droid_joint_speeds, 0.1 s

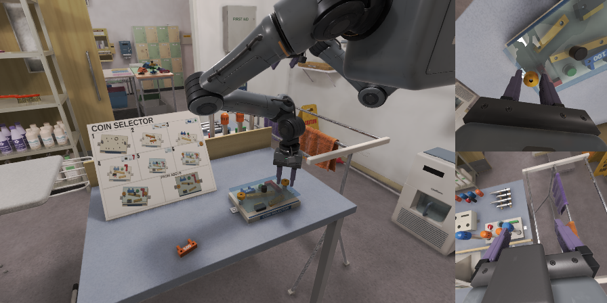R joints 35 5 -31 109 0 -99 32, 608 -71 419, 70 0 -72, 0 -100 0, 94. L joints 48 40 -99 120 -72 -46 123, 222 155 63, 0 0 -100, 67 74 0, 37. Torso joints 677. Base. Camera -359 627 547, 83 -35 -45, -39 -92 -2

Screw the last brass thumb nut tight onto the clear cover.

[0.00, 0.00, 0.00, 0.00, 0.00, 0.00, 0.00, 0.00, 0.00, 0.00, 0.00, 0.00, 0.00, 0.00, 0.00, 1.00, 0.000, 0.000, 0.000, 0.00]
